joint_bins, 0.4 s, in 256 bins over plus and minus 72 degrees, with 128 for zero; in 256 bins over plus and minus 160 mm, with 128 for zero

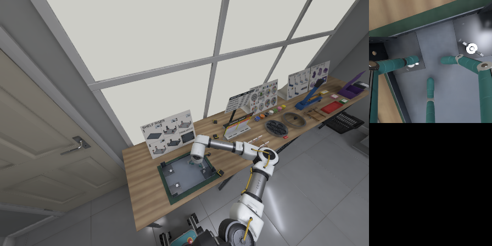R joints 106 68 -101 117 -100 87 94, 485 -309 25, 14 -14 -98, -69 70 -19, 47, tips 0 -33 200, 25 14 200, -25 14 200. Torso joints 247. Base. Camera 165 -45 965, 59 -29 -75, -44 -90 0

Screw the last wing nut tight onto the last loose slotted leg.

130 122 125 125 129 127 130 63 128 130 128 128 128 128 128 128 128 129 128 128 128
